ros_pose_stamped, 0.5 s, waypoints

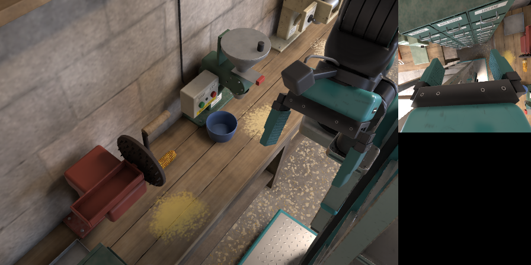R 183 349 847, -7 61 -79, 99 -3 -11, 94. Camera 120 643 1237, 39 -47 -79, -77 -64 1
pose: {position: {x: 0.1825, y: 0.3491, z: 0.8474}, orientation: {x: -0.690, y: -0.647, z: -0.196, w: 0.260}}
gripper: {position: 0.0940}

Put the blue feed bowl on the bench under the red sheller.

pose: {position: {x: 0.2202, y: 0.3668, z: 0.8483}, orientation: {x: -0.792, y: -0.511, z: -0.157, w: 0.294}}
